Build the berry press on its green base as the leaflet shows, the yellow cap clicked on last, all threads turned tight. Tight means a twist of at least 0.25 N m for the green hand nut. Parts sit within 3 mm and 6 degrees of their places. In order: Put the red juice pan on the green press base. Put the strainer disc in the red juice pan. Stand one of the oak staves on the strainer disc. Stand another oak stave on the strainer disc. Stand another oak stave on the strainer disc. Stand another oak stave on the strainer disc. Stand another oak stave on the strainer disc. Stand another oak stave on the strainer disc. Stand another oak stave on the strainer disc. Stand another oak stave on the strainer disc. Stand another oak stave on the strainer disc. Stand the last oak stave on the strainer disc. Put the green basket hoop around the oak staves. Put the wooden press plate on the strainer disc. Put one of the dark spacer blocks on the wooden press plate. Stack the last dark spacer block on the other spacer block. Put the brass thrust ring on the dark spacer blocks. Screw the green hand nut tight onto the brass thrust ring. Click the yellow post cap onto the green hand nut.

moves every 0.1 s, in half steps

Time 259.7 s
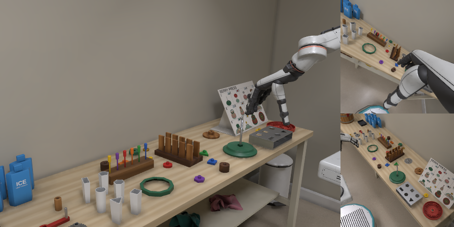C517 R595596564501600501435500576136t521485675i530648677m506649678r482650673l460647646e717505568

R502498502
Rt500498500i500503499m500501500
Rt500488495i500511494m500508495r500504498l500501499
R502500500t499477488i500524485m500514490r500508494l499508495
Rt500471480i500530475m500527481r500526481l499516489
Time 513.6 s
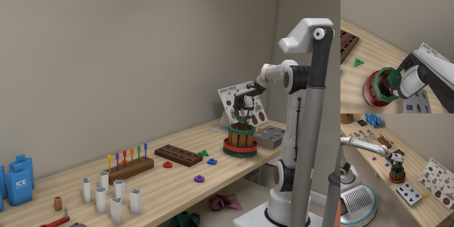C517 R600637686500600500453500588030t521530676i521601678m509561592r486558582l469558575e620560557

R498498498500552500500
R498498498500552498500m500502498r499502498l500501498
R498500498500552498500
R498500498500552498500
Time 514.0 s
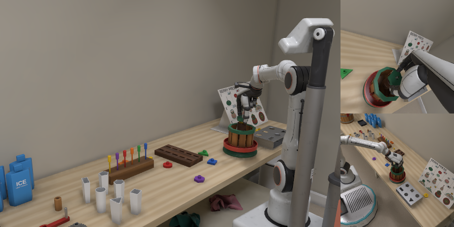C517 R600637686499600500486499599031t520530676i521601678m509563590r486560580l469559573e619559551

R500500498498552500500m500501499r500501499
R500500498498552500500
R498500498498556498500
R498500498498562498500
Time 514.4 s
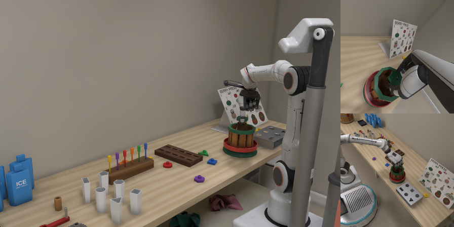C517 R600637686499600501531499595032t519530676i521602678m509564589r486561580l469560572e618559551

R500500500498568498500
R500500498498570500500
R500500498496568499500
R500500500496570499500
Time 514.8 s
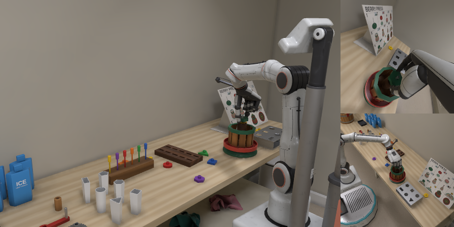C517 R600637686499600502569499572032t519530676i521602678m509564589r486561580l469560572e615560560

R498500498496570499500
R498500498496570499500t508531492i504471492
R500500498496570501500
R500500498496572501500
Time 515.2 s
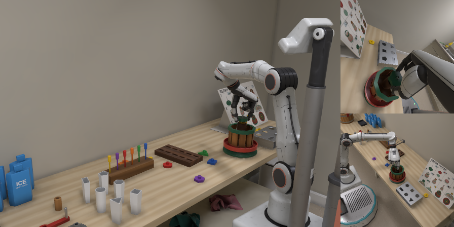C517 R600637686500600502597499524031t516530676i523601678m509564589r486561580l469560572e608564574

R498500498496560501500t511531492
R498500498496540501500
R498500498497530504500t515531493
R500498498500494500500
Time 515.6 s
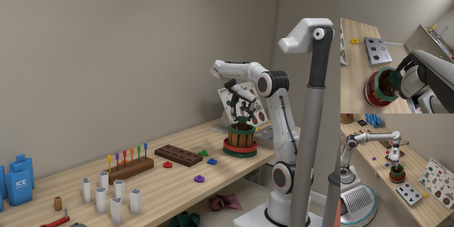C517 R600637687501600502600499498031t514530676i523601678m509564589r486561580l469560572e604569584

hold
hold
R500498500500504502500
hold
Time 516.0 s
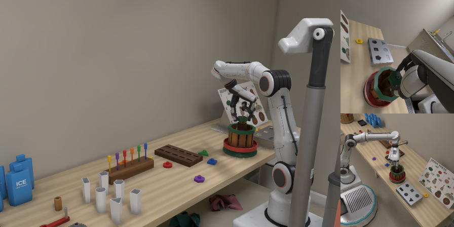C517 R601637686502600502600498506032t518530676i523601678m509564589r486561580l469560572e605568581

Rt509523495i501480495
Rt503507499i500494499
R500496500t500499500i500501500
Ri500501500
R500494498t501498500i500501500
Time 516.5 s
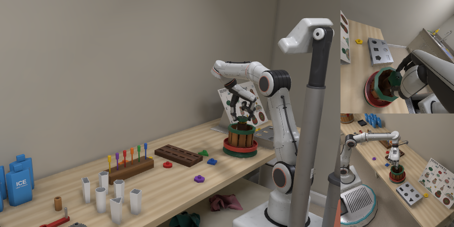C517 R600637686501600502600499505035t517528676i522604678m509564589r486561580l469560572e605568582

Rt501498500i500501500
R500496498t501493500i500506500m500499503r500499502l500499502
R500496498t502493500i500510500m500499508r500499505l501497504
Rt503495500i500507500m500499508r500498505l501497508
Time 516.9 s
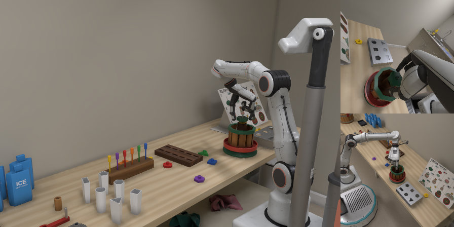C517 R600636686501600502600499505045t519521676i522612678m509563595r486559583l469557575e605568582

R502496498i499502500m500500509r500498509l500499505
R502492498m500499508l500499503
R502474498m500499506r500499506l501500502
R500456498m500499504l501500502
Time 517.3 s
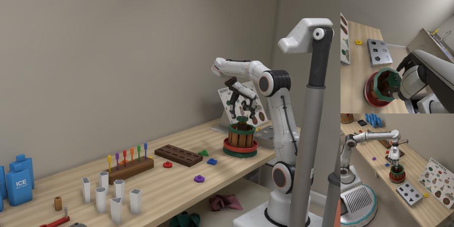C517 R600632686501600502600499505045t521520676i521612678m509562604r486557592l469556581e605568582

R501452496r500500503l501500502
R500460498m500500501l500500502
R500476498l500500502
Rl500500502
